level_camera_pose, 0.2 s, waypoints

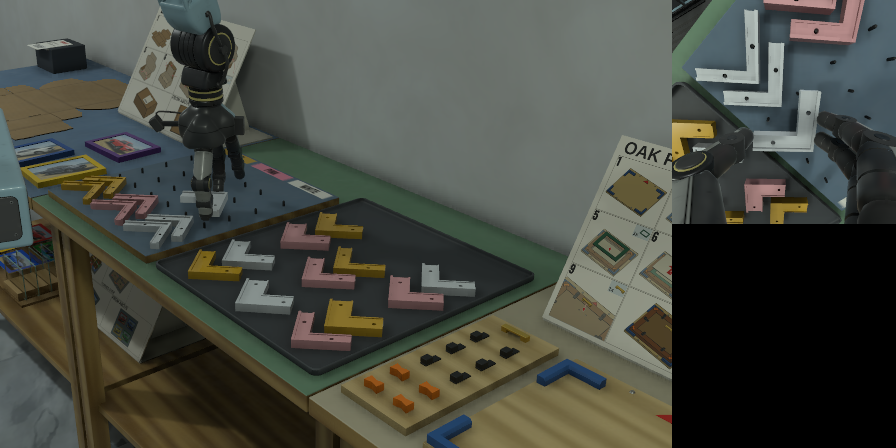R -222 623 1560, 0 100 3, 9 -3 100, 81, tips 0 -53 176, 30 51 178, 0 51 178, -30 109 169. Base. Camera 693, 0 40 92, 100 -1 0
R445656640500600503509497600081t500500500i500500500m500500500r500500500 B500500500

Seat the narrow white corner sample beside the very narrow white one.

R442656641500600503509497600066t500505500i500497500m500497500
